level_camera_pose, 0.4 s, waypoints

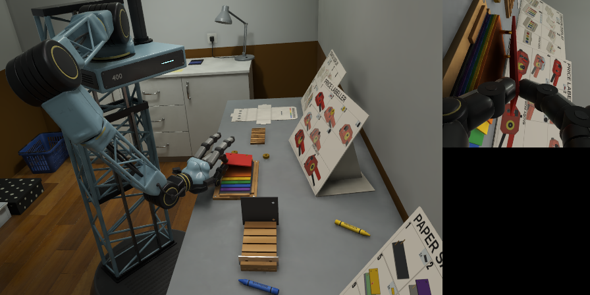R -51 629 1140, 65 13 75, 9 -99 9, 0, tips 0 -11 175, 30 94 176, 0 9 177, -30 94 176. Camera 704, -4 44 90, 100 9 0
R487657535565513575509401509000t500500500i500500500m500500500r500500500

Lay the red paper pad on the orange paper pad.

R488658535564518574512402514001t500523488m500465479
